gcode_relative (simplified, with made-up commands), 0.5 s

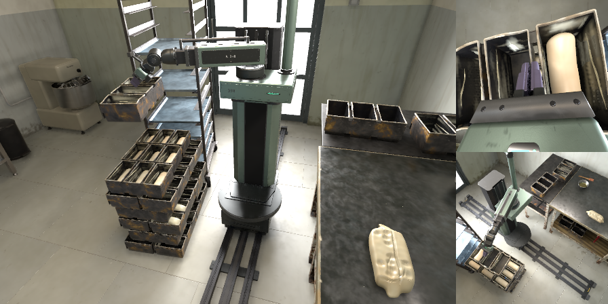R 213 -561 1058, 9 -72 -69, -99 -12 0, 3. Camera 1349 276 1484, -80 -25 -54, -28 96 -3

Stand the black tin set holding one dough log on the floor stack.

G91 G1 X-80.5 Y-28.8 Z-0.3 A-0.1 B0.1 C-6.1 S0.0
